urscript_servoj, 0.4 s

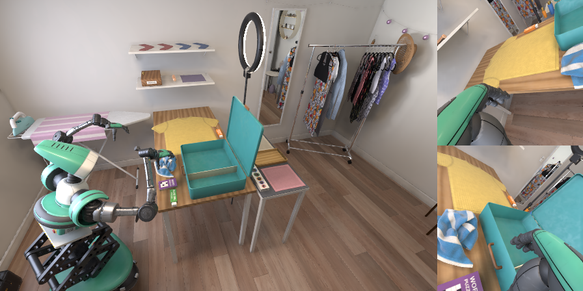R joints 98 52 -26 107 66 -102 25, 589 -264 1015, 17 3 -98, 97 17 18, 96, tips 15 -12 123, 21 106 124, 4 106 125, -13 107 122, -28 104 102. L joints 150 57 -87 105 87 -89 48, 571 211 1034, 9 0 -100, -100 1 -9, 96, tips 15 12 123, 21 -106 124, 4 -106 125, -13 -107 122, -28 -104 102. Torso joints 67. Base. Camera -25 -1177 1895, 65 49 -58, 61 -79 2
servoj([1.7090, 0.9011, -0.4565, 1.8636, 1.1473, -1.7803, 0.4442]) # right
rq_move(0) # right
set_thumb([0.015, -0.012, 0.123]) # right
set_index([0.021, 0.106, 0.124]) # right
set_middle([0.004, 0.106, 0.125]) # right
set_ring([-0.013, 0.107, 0.122]) # right
set_little([-0.028, 0.104, 0.102]) # right
servoj([2.6126, 1.0012, -1.5176, 1.8404, 1.5152, -1.5549, 0.8320]) # left
rq_move(0) # left
set_thumb([0.015, 0.012, 0.123]) # left
set_index([0.021, -0.106, 0.124]) # left
set_middle([0.004, -0.106, 0.125]) # left
set_ring([-0.013, -0.107, 0.122]) # left
set_little([-0.028, -0.104, 0.102]) # left
set_torso([0.067])
set_base([0.000, 0.000, 0.0000])

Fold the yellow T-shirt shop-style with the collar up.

set_base([0.072, 0.091, -0.1215])
